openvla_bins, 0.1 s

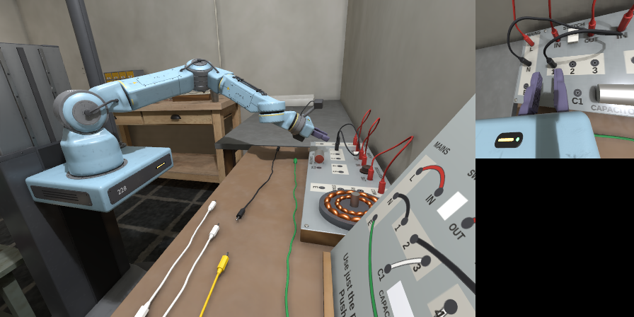R 284 -69 761, 91 41 10, -12 48 -87, 21. Base. Camera 304, -7 -93 -35

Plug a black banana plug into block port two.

123 125 127 138 135 134 73 128 128 128
